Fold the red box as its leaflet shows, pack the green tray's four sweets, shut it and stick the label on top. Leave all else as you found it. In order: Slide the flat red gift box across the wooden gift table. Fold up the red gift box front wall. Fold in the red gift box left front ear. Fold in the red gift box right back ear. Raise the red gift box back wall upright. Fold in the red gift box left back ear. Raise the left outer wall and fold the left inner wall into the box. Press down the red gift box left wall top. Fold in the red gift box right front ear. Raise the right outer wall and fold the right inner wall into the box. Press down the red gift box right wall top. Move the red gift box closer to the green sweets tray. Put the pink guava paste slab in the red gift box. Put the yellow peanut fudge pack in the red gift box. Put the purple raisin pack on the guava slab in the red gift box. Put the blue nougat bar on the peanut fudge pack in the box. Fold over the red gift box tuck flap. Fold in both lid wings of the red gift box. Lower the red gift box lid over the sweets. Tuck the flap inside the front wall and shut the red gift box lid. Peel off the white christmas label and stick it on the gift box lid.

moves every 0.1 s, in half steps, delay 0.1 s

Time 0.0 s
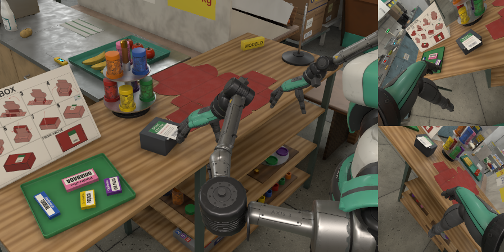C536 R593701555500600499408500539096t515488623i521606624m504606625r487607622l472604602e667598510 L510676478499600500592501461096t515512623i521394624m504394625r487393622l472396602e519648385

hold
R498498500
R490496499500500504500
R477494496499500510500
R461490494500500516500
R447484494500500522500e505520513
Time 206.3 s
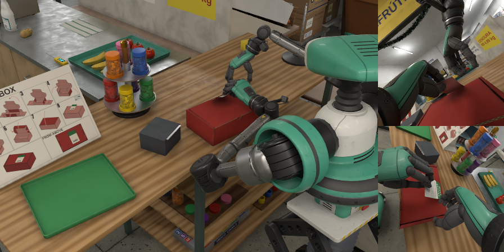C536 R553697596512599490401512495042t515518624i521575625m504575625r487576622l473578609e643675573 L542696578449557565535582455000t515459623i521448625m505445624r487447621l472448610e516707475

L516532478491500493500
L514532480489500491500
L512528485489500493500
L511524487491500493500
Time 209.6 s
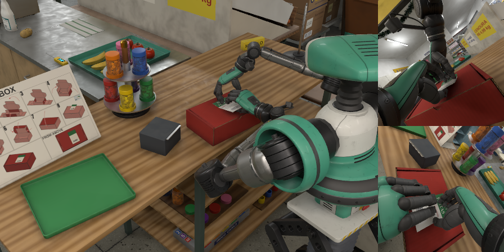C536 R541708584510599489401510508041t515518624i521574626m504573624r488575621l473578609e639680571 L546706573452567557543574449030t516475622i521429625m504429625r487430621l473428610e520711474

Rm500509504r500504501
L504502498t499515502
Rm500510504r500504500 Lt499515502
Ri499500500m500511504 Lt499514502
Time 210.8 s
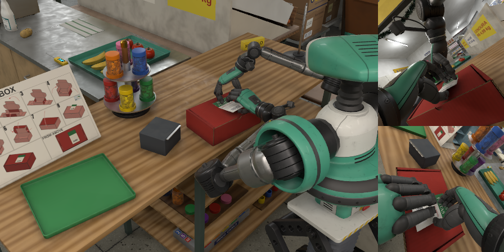C536 R541708584509599490401510508041t515518624i521575626m504573625r487578622l473578609e639680571 L547704572452567557543575449037t515481624i521428625m504428625r487427622l473425609e520711474

Rr500498500 L507504491
Rm500515504 L514502482t499509501
R502520500m500515504 L520502476t499508500e502504502
L520502476t500506500
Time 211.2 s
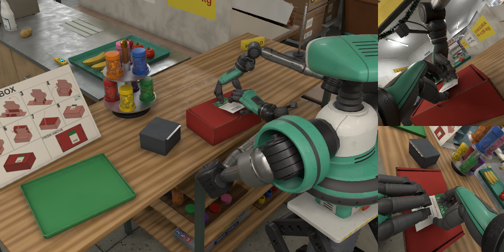C536 R541708584509599490401510508041t515518624i521575626m504573625r487576622l473578609e639680571 L550704569452567557543574449040t514484625i521428625m504428625r487427622l473425609e521712474

Rm500516504 L516500480t500505500
L513498487
Lt499506500
Rm500517504 Lt500497500
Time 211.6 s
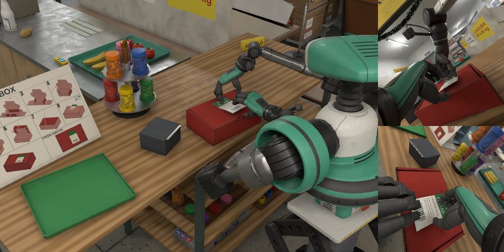C536 R541708584509599490401510508042t515518624i521575626m504574625r487576622l473578609e639681571 L553703565452567557543574449043t514486625i521428625m504428625r487427622l473425609e521713474

Rm500516504 Lt501492499
hold
Rm500517504
L496502504t500498500
Rm499517504 L494504505
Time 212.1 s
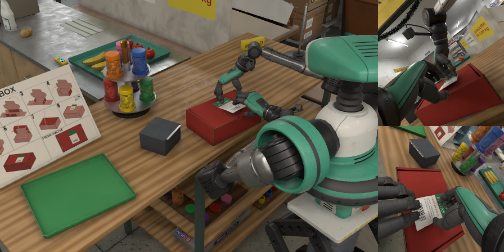C536 R541708584509599490401510508042t515518624i521575626m504574625r487576622l473578609e639681571 L553704565452567557543574449036t515480624i521428625m504428625r487427622l473425609e521713474

hold
hold
Rm500518504
hold
R500514500498502496500 L492498501498502498500t500505500i500494500m500495500r500495500l500495500
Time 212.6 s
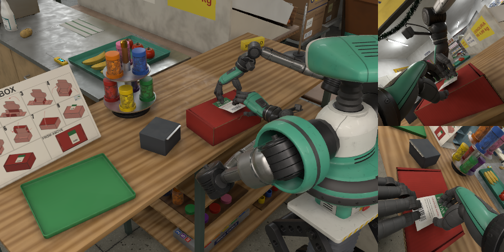C536 R541708583510599490401510508042t515518624i521575626m504574625r487576622l473578609e639681571 L552704565452567557543574449035t515479624i521428625m504428625r487427622l473425609e521713474

R502500496498508496500 L479494492491504495500t500511500i500489500m500489500r500489500l501492500
R503490492496514496500 L464486480485508490500t500516500i500485500m500485500r500486500l500488501
R503488488498518496500 L448478469480514484500t500517500i500483500m500483500r500484500l500487499e453482457
R506488481498522498500m500505500 L439474460476516482500t500518500i500483500m500483500r500484500l500487496e444474448
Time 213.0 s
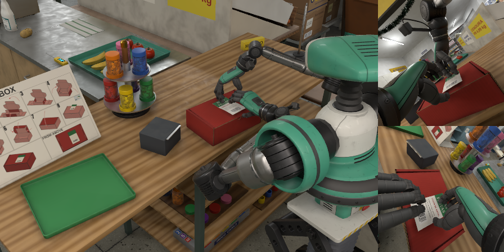C536 R542706583509599488402511514048t515518624i521575626m504586628r487576622l473578609e640680571 L549703563457572554544569443056t515489625i521417625m504417625r487417622l473416610e517712470

R509492475498526498500m500494499 L437472456474518483500t500517499i500483499m500483500r500485500l500489495e446470443
R511498473500526498500m500486497 L439472456472518483500t500512498m500488500r500487499e450468443
R511500475500526500500m500486497 L437472456472518483500e452462445
R510504479500522500500 L431474459470518485500i500499500l499494497
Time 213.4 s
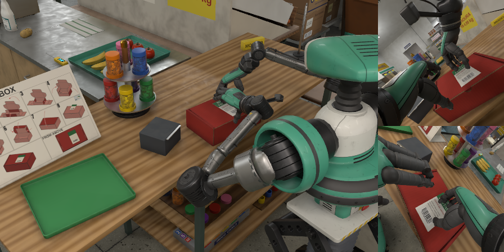C536 R543705578508599486406512531047t515518624i521575626m504584627r487576622l473578609e643680571 L536697554474586543544551426096t515510624i521395624m504396626r487397622l473404607e506706458

R506514485500514500500 L424476462470520487500l499494497
R503522492500508500500 L414476469472522487500l499494497
R502526496500506498500 L405476476473522489500l499494497
R500520498 L402476484475520491500l499496498
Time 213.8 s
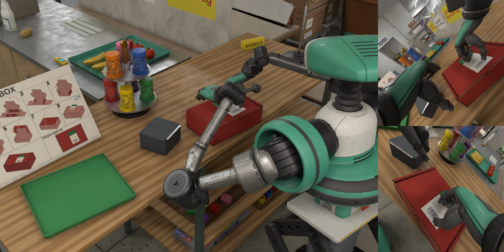C536 R545708574506599485410512543043t515518624i521575626m504576625r487576622l473578609e645682571 L519692545489596526536529411096t515512623i521394624m504394626r487394621l473399604e497697446

R502518500 L404478490477520490500
L423482496481516494500
Rm500501502 L456490499488510497500
R504510498r500501500 L482498502
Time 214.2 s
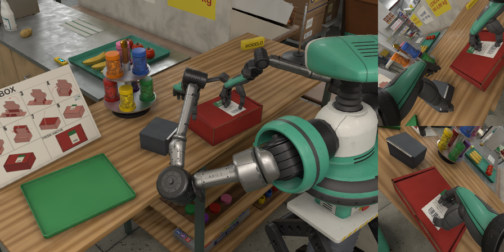C536 R544708574505599486411510544042t515518624i521575626m504574624r487575622l473578609e645683571 L500687541498599511523511403096t515512623i521394624m504394626r487394621l472396602e493689444

R506494497496504496500i500501500m500502502
R505482493496508498500m500502502
R507480487498510500500
R512486479500516500500m500499500
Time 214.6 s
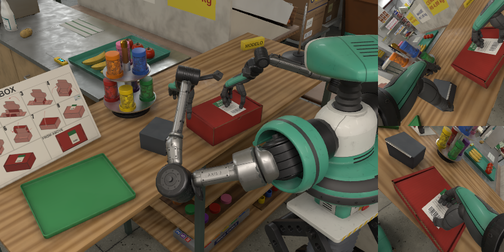C536 R545707573505599485412512547043t515518624i521575626m504576626r487576622l473578609e645682571 L498687542498600508522509403096t515512623i521394624m504394626r487394621l472396602e493688444

R519494468500522498500m500499499e510494501
R518502466500522498500e510496501
R512508477500518500500
R506518485500512500500
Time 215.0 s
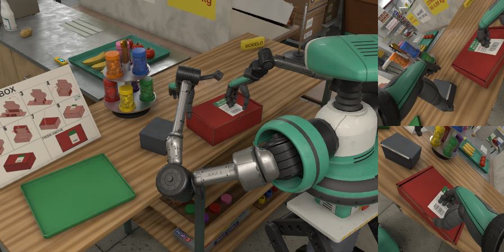C536 R548705568503599484420512559042t515518624i521575625m504575625r487576622l473578609e647681572 L498687542498600509522509403096t515512623i521394624m504394626r487394621l472396602e493688444

R503524494500508498500
R502524498
R500516498
hold
